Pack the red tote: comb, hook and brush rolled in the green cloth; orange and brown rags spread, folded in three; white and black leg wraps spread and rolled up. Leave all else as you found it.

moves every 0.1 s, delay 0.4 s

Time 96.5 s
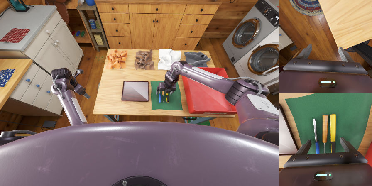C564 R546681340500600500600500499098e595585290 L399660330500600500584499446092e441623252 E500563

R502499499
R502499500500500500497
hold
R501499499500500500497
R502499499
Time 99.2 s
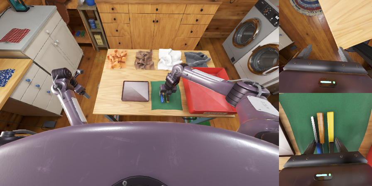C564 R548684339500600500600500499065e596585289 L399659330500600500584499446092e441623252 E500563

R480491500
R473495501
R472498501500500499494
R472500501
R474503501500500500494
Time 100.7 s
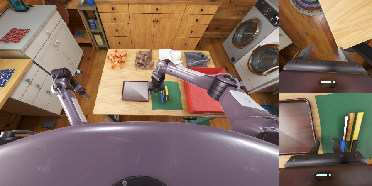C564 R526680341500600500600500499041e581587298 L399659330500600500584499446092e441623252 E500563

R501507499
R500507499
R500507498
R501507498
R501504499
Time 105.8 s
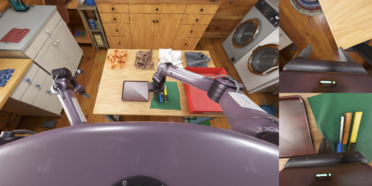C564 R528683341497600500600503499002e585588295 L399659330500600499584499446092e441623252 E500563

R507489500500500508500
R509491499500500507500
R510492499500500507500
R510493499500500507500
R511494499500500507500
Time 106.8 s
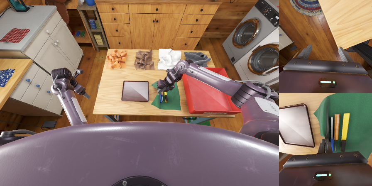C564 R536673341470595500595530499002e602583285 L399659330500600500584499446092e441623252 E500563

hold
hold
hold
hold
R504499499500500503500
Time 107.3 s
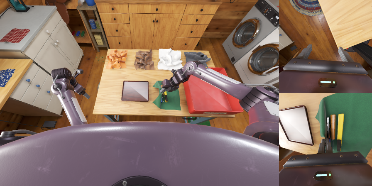C563 R540672341463593500593537499002e604582282 L399659330500600500584500446092e440623253 E500563

R508500499500500507500
R509500499500500508500
R510500499500500508500
R509501499500500508500
R509502499500501508500
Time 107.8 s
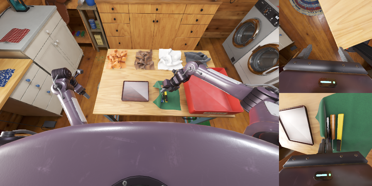C564 R542673340458591500591542499002e606582281 L399659330500600500584499446092e441623252 E500563

R508503499500500507500
R508504499501500507500
R507504499501500508500
R507505499500500508500
R506506499500500507500
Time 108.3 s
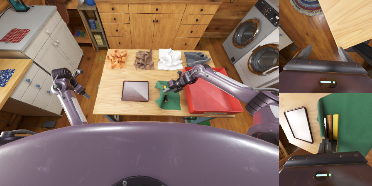C563 R547674341445584500584555499002e608583277 L399659330500600500584499446092e441623253 E500563

R505506499500500507500
hold
R501501499
hold
R499499498
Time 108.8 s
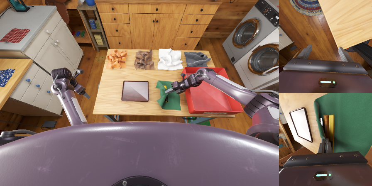C564 R550677341434575500575566499002e607585277 L399659330500600500584499446092e440623253 E500563

hold
hold
hold
R502500499
R504501499
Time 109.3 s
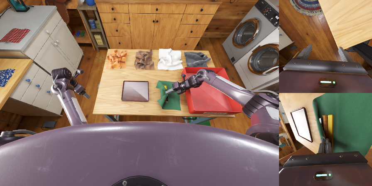C564 R550678340433574501574567499002e607585277 L399659330500600500584499446092e440623253 E500563

R504501499
R504501499500500500514
hold
hold
hold
hold
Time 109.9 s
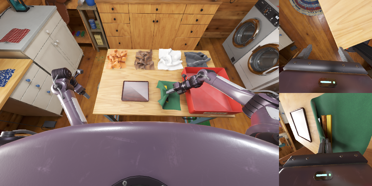C564 R552678340433574500574567499002e607585277 L399659330500600500584499446092e440623253 E500563

hold
R500499499
R503497499
R506495499500500500504
R508495499
R508495499500500500506
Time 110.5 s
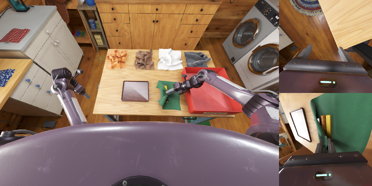C564 R553678340433574500574567499016e607585277 L399659330500600500584499446092e440623252 E500563

R508495499
R507494498500500499509
R503488496500500494500
R499481494501500489509e513485493
R496479493501500487500
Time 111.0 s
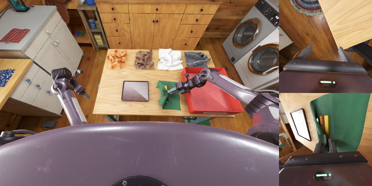C564 R557676341433574500574567499022e608583276 L399659330500600500584500446092e440623253 E500563

R496480493500500487500
R498487496500500492500
hold
hold
hold
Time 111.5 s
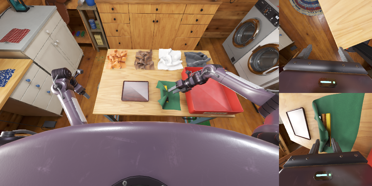C563 R557667338448586501586552499040e614577273 L399659330500600500584500446092e440623253 E500563

hold
hold
R498499498
R498499498499500500500
hold
hold
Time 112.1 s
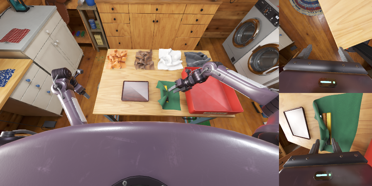C564 R557666338450587501587550499040e614576273 L399659330500600500584500446092e440623253 E500563

hold
R498499499501499500500
R497499499501497499503
R496499499501495498500
R495499499502494498505
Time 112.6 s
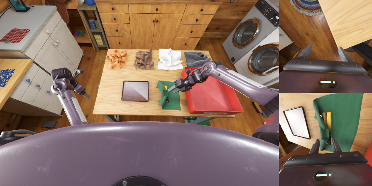C564 R557666338450587500587550499040e614576273 L399659330500600500584499446092e440623253 E500563

R494499499502493498500
R493499499502492498504
R492499499503490497500
R490499499504488497504
R490499499504487497500
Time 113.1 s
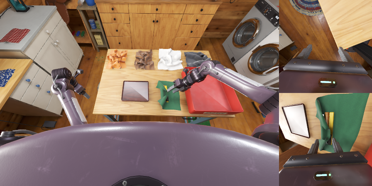C564 R554666338452588498588548509045e613576275 L399659330500600500584499446092e440623253 E500563

R490499498503486496504
R490499499504486496500
R489500499504487496505
R489500499504487496500
R489500499503486496504
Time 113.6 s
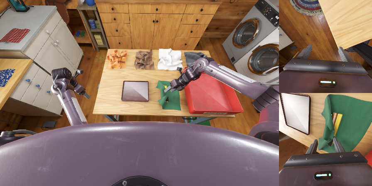C564 R550666338459591493586541531057e609577280 L399659330500600500584500446092e440623253 E500563

R490501500503486496500
R490501500504486496504
R490501499504487496500
R490501499504487496504
R490501499504486497500
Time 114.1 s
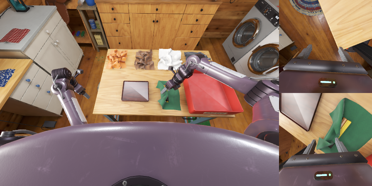C564 R544667338468594490577532556066e604577287 L399659330500600500584500446092e441623252 E500563

R490502500504486497504
R491502500504487496500e487496513
R491502500503486496504
R490502500504486496500
R490503499504487496504
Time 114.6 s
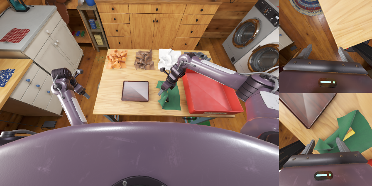C564 R539668338477597490561523576078e599577292 L399659330500600500584499446092e441623252 E500563

R490502500504487496500
R491503500504486496505
R491504500504486497500
R491503500504486497503
R492503500503487496500
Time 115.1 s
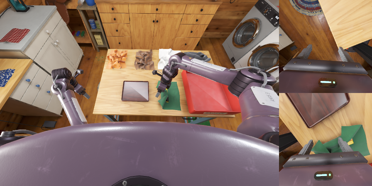C564 R533670339487599492540513591086e592576297 L399660330500600500584499446092e441623252 E500563

R492503500503488496503
R493503500503490497500
R494503500503491498500
R495503499502492498500
R496502500502494498503
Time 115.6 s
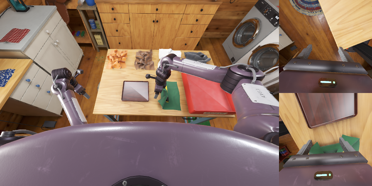C564 R528672339496600496516505599097e586576301 L399660330500600500584499446092e441623252 E500563

R497501500502495499500
R498500499501496499500
hold
hold
hold
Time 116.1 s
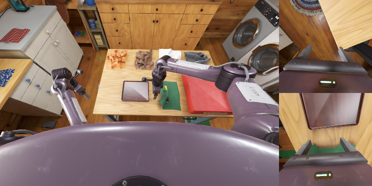C564 R526674340500600500502500600100e583576303 L399660330500600500584499446092e441623252 E500563

hold
hold
R502500499
hold
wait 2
R501504500500500500503
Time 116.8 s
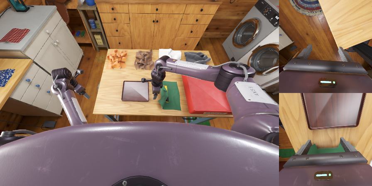C564 R526674340500600500501500600100e582576303 L399660330500600500584499446092e441623252 E500563

R502510500500500500505
R502512500
R502512500500500500507
R502512501
R501512501501500501503
